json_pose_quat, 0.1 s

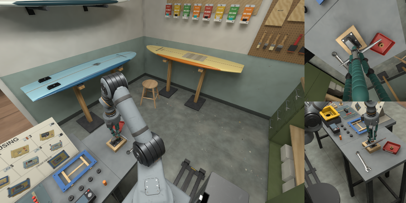R 527 -202 106, 0 0 -100, 99 10 0, 25. Base. Camera -9 100 853, 46 -63 -63, -81 -59 0
{"arm": {"position": [0.527, -0.202, 0.106], "rotation": [0.000, 0.669, 0.743, 0.003], "gripper": 0.025}, "base": [0.000, 0.000, 0.000]}

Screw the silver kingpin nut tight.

{"arm": {"rotation": [0.000, 0.590, 0.807, 0.003]}}
